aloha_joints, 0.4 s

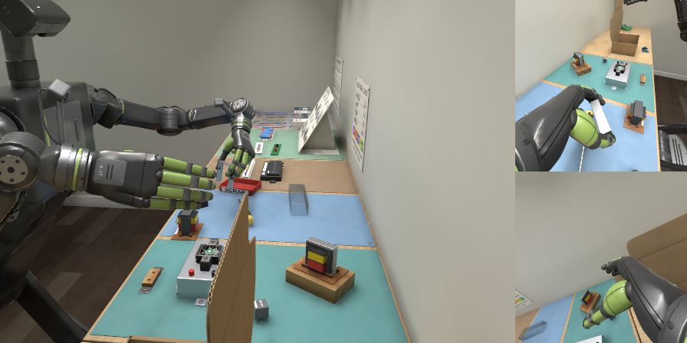R joints 14 54 22 122 -106 63 -112, 476 -306 335, 43 80 -41, 90 -42 11, 96, tips 15 -12 123, 21 106 124, 4 106 125, -13 107 122, -28 104 102. L joints 52 56 -41 87 114 -84 -16, 441 241 155, -45 -35 -82, -62 78 1, 62, tips 16 -7 124, 24 -82 125, 6 -86 125, -10 -43 56, -22 -42 51. Torso joints 443. Base. Camera 665 -892 551, -11 94 -33, 99 11 0
[0.908, 0.984, -0.720, 1.523, 1.982, -1.474, -0.286, 0.65, 0.016, -0.007, 0.124, 0.024, -0.082, 0.125, 0.006, -0.086, 0.125, -0.010, -0.043, 0.056, -0.022, -0.042, 0.051, 0.245, 0.935, 0.387, 2.133, -1.845, 1.108, -1.958, 1.00, 0.015, -0.012, 0.123, 0.021, 0.106, 0.124, 0.004, 0.106, 0.125, -0.013, 0.107, 0.122, -0.028, 0.104, 0.102, 0.443, 0.000, 0.000, 0.000]

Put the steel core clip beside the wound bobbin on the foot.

[0.967, 0.788, -0.804, 1.602, 1.993, -1.661, -0.385, 0.49, 0.015, -0.028, 0.122, 0.023, -0.076, 0.125, 0.006, -0.073, 0.123, -0.010, -0.042, 0.056, -0.022, -0.042, 0.051, 0.244, 0.934, 0.389, 2.133, -1.844, 1.108, -1.959, 1.00, 0.015, -0.012, 0.123, 0.021, 0.106, 0.124, 0.004, 0.106, 0.125, -0.013, 0.107, 0.122, -0.028, 0.104, 0.102, 0.443, 0.000, 0.000, 0.000]
